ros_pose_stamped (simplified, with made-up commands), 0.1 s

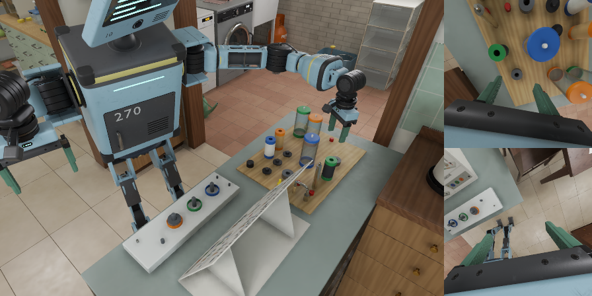R 392 -331 1183, 0 0 -100, 0 -100 0, 110. L 509 583 985, 0 -1 -100, -94 34 0, 66. Base. Camera 1023 -263 1650, -65 42 -63, 56 83 -2
right_pose: {position: {x: 0.3915, y: -0.3310, z: 1.1832}, orientation: {x: -1.000, y: -0.001, z: -0.001, w: 0.000}}
right_gripper: {position: 0.1100}
left_pose: {position: {x: 0.5092, y: 0.5831, z: 0.9846}, orientation: {x: 0.575, y: -0.818, z: 0.002, w: 0.004}}
left_gripper: {position: 0.0656}
base: {forward: 0.0000, left: 0.0000, turn_left: 0.000}

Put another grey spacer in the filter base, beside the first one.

right_pose: {position: {x: 0.3914, y: -0.3310, z: 1.1835}, orientation: {x: -1.000, y: -0.001, z: -0.001, w: 0.000}}
left_pose: {position: {x: 0.5159, y: 0.6063, z: 0.9416}, orientation: {x: 0.574, y: -0.819, z: 0.000, w: 0.000}}
base: {forward: -0.0002, left: 0.0001, turn_left: 0.000}
